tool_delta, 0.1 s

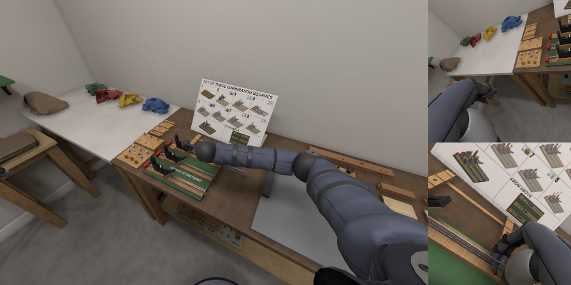R 14 552 470, 3 100 8, 45 -9 89, 0, tips 15 41 124, 24 53 125, 7 53 125, -10 42 56, -22 42 51. L -437 268 141, 0 100 0, 24 0 -97, 96, tips 15 12 123, 21 -106 124, 4 -106 125, -13 -107 122, -28 -104 102. Base. Camera 576, 0 68 74, 100 0 0

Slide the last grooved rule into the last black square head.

R523500500500500500500t502514494i497493497m499492496r500500500l501499501 L500500500 B500500500
